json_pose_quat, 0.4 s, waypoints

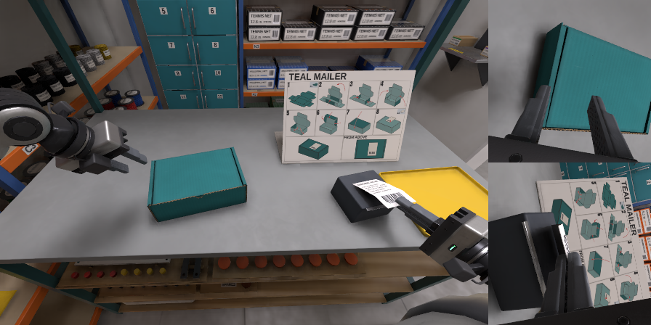R 269 -433 117, 97 19 -14, 14 -1 99, 0. L 496 147 176, 37 -33 -87, 0 -93 36, 40. Base. Head -15 45. Camera 118 -20 500, 68 -18 -71, -26 -97 0
{"right": {"position": [0.269, -0.433, 0.117], "rotation": [0.411, 0.490, 0.573, 0.513], "gripper": 0.000}, "left": {"position": [0.496, 0.147, 0.176], "rotation": [0.178, 0.966, 0.034, 0.186], "gripper": 0.040}, "base": [0.000, 0.000, 0.000], "head": [-0.260, 0.784]}

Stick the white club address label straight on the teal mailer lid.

{"right": {"position": [0.381, -0.391, 0.140], "rotation": [0.410, 0.489, 0.573, 0.514]}, "left": {"position": [0.545, 0.032, 0.168], "rotation": [0.026, 0.998, 0.009, 0.049]}}
